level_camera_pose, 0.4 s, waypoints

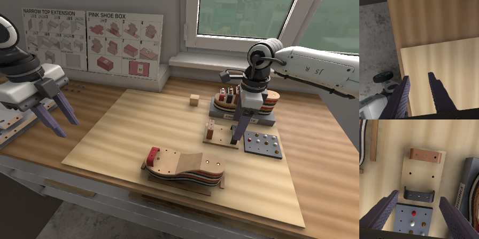R 208 401 373, 0 100 0, 24 0 97, 88. L -333 329 304, 0 100 0, 24 0 97, 40. Base. Camera 480, 0 70 71, 100 0 0
R552600343500600500524500597088 L417582326500600500524500597040 B500500500

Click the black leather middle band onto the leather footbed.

R552611343500600500524500597088
